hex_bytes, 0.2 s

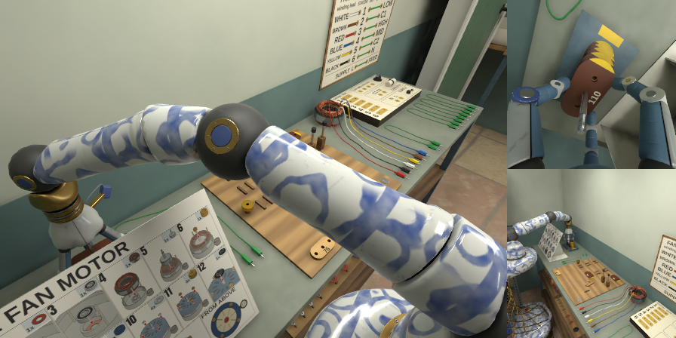R -334 546 339, 0 100 -1, 69 0 -72, 69, tips 0 -44 146, 36 21 147, -36 21 147. Base. Camera 632, 0 65 76, 100 0 0

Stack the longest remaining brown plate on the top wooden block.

80080080780080080085F8007A880E82783F80E7E183F807800800800
